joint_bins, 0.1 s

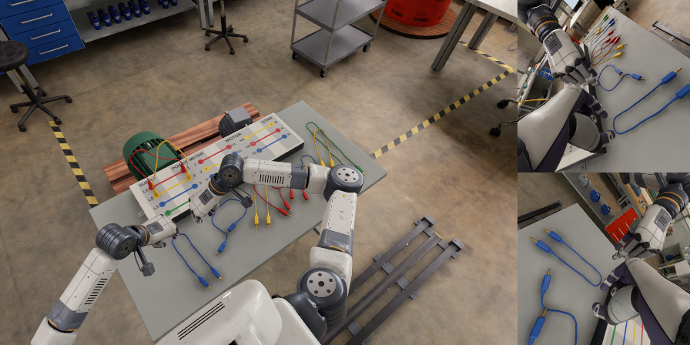R joints 72 57 -75 107 102 -60 -53, 503 -170 114, 17 1 -98, -5 100 0, 13, tips 15 27 124, 15 67 125, 6 43 74, -10 41 66, -22 39 59. L joints 58 25 -60 105 69 -70 -19, 498 -36 114, 15 -4 -99, -10 99 -6, 13, tips 15 -27 124, 15 -66 126, 6 -44 74, -10 -40 66, -21 -40 59. Torso joints 707. Base. Camera 15 1 1043, 46 -37 -81, -60 -80 2

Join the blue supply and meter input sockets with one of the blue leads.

129 124 127 126 135 119 134 34 128 128 128 128 128 128 128 128 128 128 128 128 128 128 128 126 130 130 129 138 123 133 35 128 128 128 128 128 128 128 128 128 128 128 128 128 128 128 128 128 128 128
